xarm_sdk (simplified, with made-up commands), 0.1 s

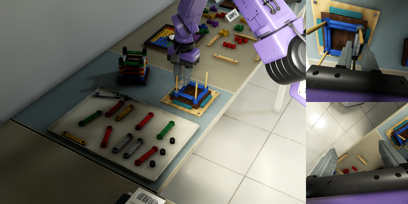R 359 8 1041, 0 0 -100, 0 100 0, 94. L 479 271 843, 0 0 -100, 87 49 0, 24. Base. Camera -454 886 1622, 69 -37 -62, -48 -88 0
right.set_servo_cartesian([359.1, 7.7, 1041.5, -180.0, 0.0, 180.0])
right.set_gripper_position(850)
left.set_servo_cartesian([479.5, 271.2, 842.9, -179.9, 0.1, 119.0])
left.set_gripper_position(221)
base.move(0.0, 0.0, 0.0)

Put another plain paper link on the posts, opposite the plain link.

right.set_servo_cartesian([358.7, 7.5, 1041.7, -180.0, 0.0, 180.0])
left.set_servo_cartesian([476.2, 275.4, 887.8, -179.9, 0.1, 119.0])
base.move(0.1, 0.0, 0.0)
